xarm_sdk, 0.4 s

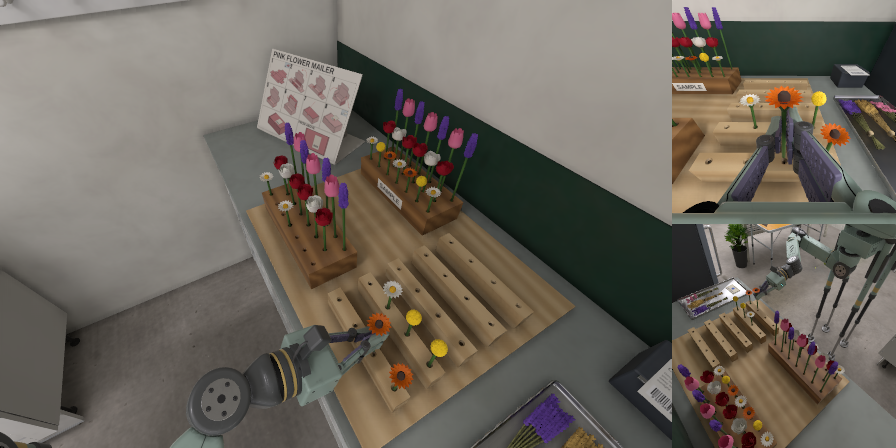R 807 -88 154, 94 1 -34, 1 -100 0, 5. Base. Camera 670 -238 645, 31 60 -74, 88 -48 -2
arm.set_servo_cartesian([807.2, -87.8, 153.9, -179.7, -70.3, 0.0])
arm.set_gripper_position(34)
base.move(0.0, 0.0, 0.0)

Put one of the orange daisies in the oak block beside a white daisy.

arm.set_servo_cartesian([791.0, -22.6, 186.2, -179.9, -70.4, 0.3])
arm.set_gripper_position(36)
base.move(0.1, 0.0, 0.0)
